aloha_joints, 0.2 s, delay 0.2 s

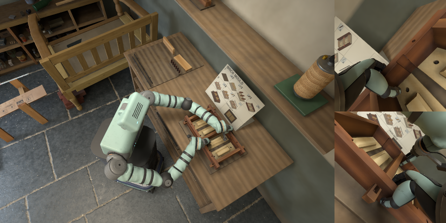R joints 73 8 -51 77 63 -84 51, 537 143 53, 0 0 -100, 72 70 0, 32, tips 13 18 104, 18 63 105, 3 63 105. L joints 66 37 -36 69 58 -110 108, 680 281 53, 0 0 -100, -72 -70 0, 32, tips 13 -16 105, 17 -61 105, 4 -60 104. Torso joints 192. Base. Camera 435 -404 1388, -15 47 -87, 96 29 0
[1.153, 0.654, -0.626, 1.209, 1.006, -1.914, 1.881, 0.40, 0.013, -0.016, 0.105, 0.017, -0.061, 0.105, 0.004, -0.060, 0.104, 1.282, 0.148, -0.883, 1.351, 1.099, -1.471, 0.887, 0.40, 0.013, 0.018, 0.104, 0.018, 0.063, 0.105, 0.003, 0.063, 0.105, 0.192, 0.000, 0.000, 0.000]

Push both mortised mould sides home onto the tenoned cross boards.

[1.167, 0.654, -0.629, 1.169, 0.996, -1.879, 1.849, 0.42, 0.013, -0.016, 0.105, 0.017, -0.062, 0.105, 0.004, -0.063, 0.105, 1.267, 0.165, -0.885, 1.393, 1.102, -1.492, 0.908, 0.39, 0.013, 0.017, 0.104, 0.019, 0.063, 0.105, 0.003, 0.063, 0.105, 0.192, 0.000, 0.000, 0.000]
